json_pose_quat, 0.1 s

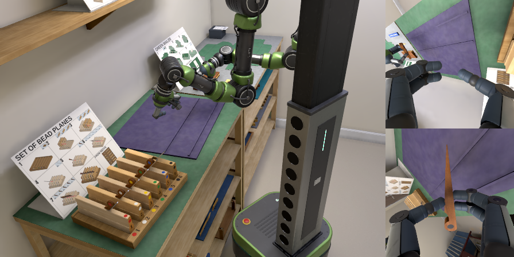R 445 199 155, -4 60 -80, -12 -80 -59, 11, tips 0 -15 128, 12 13 130, -12 13 130. L 229 521 263, 43 -35 -83, -6 91 -42, 27, tips 0 23 129, 12 -21 130, -12 -21 130. Base. Camera -836 1117 972, 69 -46 -55, -59 -80 -8
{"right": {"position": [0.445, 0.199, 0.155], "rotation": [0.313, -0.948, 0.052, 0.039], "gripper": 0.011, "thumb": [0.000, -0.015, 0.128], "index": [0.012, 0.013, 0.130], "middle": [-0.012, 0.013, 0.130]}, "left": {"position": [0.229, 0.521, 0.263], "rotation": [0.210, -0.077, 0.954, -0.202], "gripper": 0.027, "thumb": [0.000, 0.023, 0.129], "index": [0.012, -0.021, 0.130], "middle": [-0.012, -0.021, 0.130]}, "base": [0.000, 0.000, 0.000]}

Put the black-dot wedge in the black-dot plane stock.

{"right": {"position": [0.419, 0.259, 0.166], "rotation": [0.361, -0.931, 0.036, 0.044], "gripper": 0.000, "thumb": [0.000, -0.010, 0.125], "index": [0.012, 0.009, 0.128], "middle": [-0.012, 0.008, 0.128]}, "left": {"position": [0.230, 0.520, 0.260], "rotation": [0.204, -0.079, 0.954, -0.205]}}
